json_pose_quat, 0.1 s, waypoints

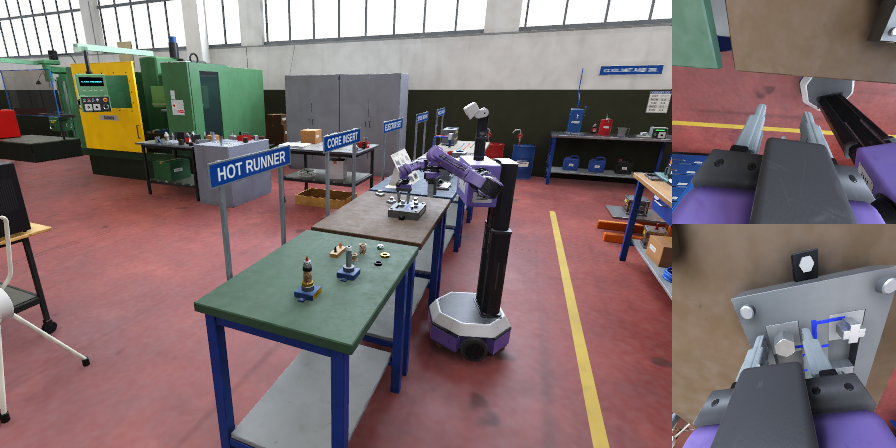R 471 -97 65, 0 0 -100, -95 31 0, 50. L 350 333 231, 0 0 -100, -41 -91 0, 50. Base. Camera 631 2432 763, 10 -94 -32, -99 -11 0
{"right": {"position": [0.471, -0.097, 0.065], "rotation": [0.000, -0.589, 0.808, 0.003], "gripper": 0.050}, "left": {"position": [0.350, 0.333, 0.231], "rotation": [0.001, 0.978, -0.210, 0.000], "gripper": 0.050}, "base": [0.000, 0.000, 0.000]}

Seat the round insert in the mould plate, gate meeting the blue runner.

{"right": {"position": [0.473, -0.104, 0.089]}, "left": {"position": [0.349, 0.334, 0.232], "rotation": [0.000, 0.978, -0.211, 0.001]}}
